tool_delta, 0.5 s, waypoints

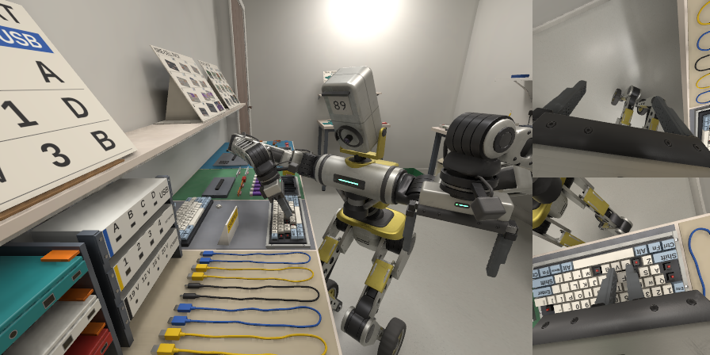R 57 380 705, 43 90 -2, -5 0 -100, 17. L 304 286 355, 0 100 1, -82 0 57, 110. Base. Camera 1239, -1 35 94, 100 4 0

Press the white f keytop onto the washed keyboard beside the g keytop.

R494499511500500500497 L500500500 B500500500
